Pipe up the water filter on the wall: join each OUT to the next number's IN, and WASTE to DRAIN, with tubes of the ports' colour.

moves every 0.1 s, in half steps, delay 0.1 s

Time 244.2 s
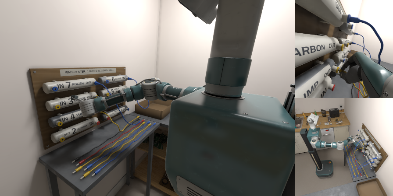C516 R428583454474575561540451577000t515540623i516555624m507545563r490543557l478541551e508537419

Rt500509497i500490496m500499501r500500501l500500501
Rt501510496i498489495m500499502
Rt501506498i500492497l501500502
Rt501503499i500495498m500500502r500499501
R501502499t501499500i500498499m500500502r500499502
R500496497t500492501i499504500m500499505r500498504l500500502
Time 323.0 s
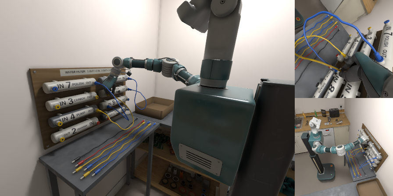C516 R443562473495589546443535425000t517538625i517548625m507545563r490543556l478542551e533511453

R481500507
hold
hold
R480500505
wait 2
R487498504t502531486
R494498503t501522490i503483491m500500503r500499502l500499501
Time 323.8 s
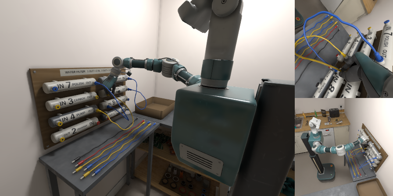C516 R443562473495589546443535425000t517538625i517548625m507545563r490543556l478542551e533511453

R499498501t499504497i500502499m500499506r500499504l500499503
R501494499t498492499i498516501m500497509r500498508l501497506
R506486492t498490500i497518501m500499508r500499505l501498507
R513476482501504504500t498490500i497516500m500500506
R526470478500510506500t499495500i499506500m500501502r500500502e537474506
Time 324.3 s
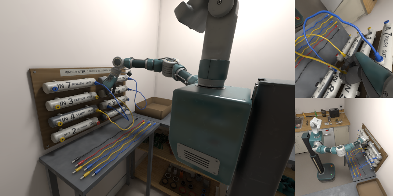C516 R443562473494588546443535425005t516532624i516561625m507542572r490541563l479539557e536510454

R536470482501518507500t500499500i500501500l500500501
R547470491504524510500i500498500r500500502
R557476498504526513500r500500502
R568482507505530514500
R573492513508532514500
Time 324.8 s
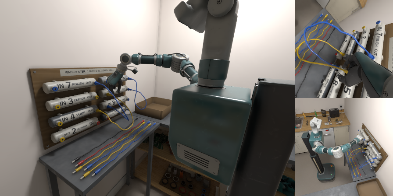C516 R453554470495587549429531437012t515528624i515566625m507543574r490540565l478539559e551503456

R569508517511534514500e581492506
R559526521510534513500
R548546524508534511500e551526512
R538564528510536510500e535538516
R531578532511536509500e519548517
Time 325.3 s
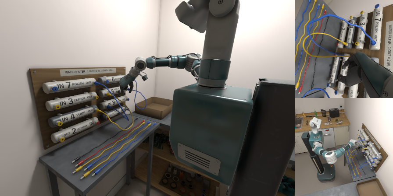C516 R470558476500582557410525465012t515528624i515566625m507543574r490540566l478539559e572504458

R523586533511536509500e507554519
R521590536510536510500e498550516
R520592541510536510500e490544513
R522592546510536507500e493560515
R527588551510536507500
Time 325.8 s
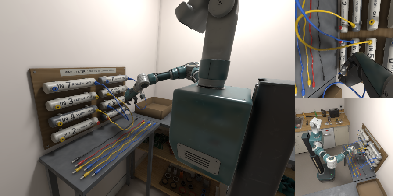C516 R478581486514577562402519499012t515528624i515566625m507543574r490540566l478539559e573516463

R534580559510536510500
R540570562510536510500
R545558565508534509500
R547550563507532510500
R544540557505528509500e501522501
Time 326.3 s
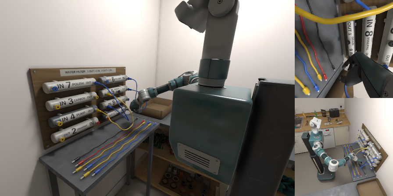C516 R488602502529574561406510532012t515528624i515566625m507543574r490540566l478539559e573529465

R537534547506524506500
R522528529507518504500
R512528513506514503500
R506518503
hold
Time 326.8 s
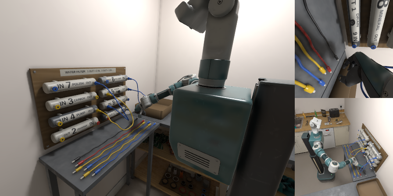C516 R497612513537573558414503551012t515528624i515566625m507543574r490540566l478539559e572535465

hold
hold
R507508507t500505500i500496500
R514518520501502501500
R521528530503502503500i501496500
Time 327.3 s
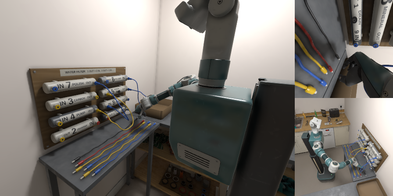C516 R498614515538572558415503552009t515530624i515564625m507543574r490540566l478539559e572536465

R522534534503500503500t500504500i501496500
R519538529t500504500i501496500
R512538516501500501500t500504500i500496500
R504532504t500504500i500496500e486512500
R500522500t500504500i500496500
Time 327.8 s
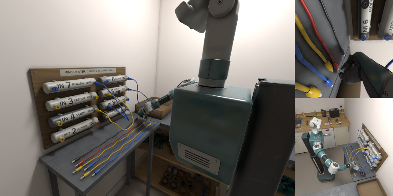C516 R503625522537572559415501553000t515537624i516558625m507543574r490540566l478539559e572541465

Rt500504500i501496500
R501502496t500504500i501495500
Rt500504500
Rt500504499i500496499
Rt500511496i501490496m500500498r500500498l501501498
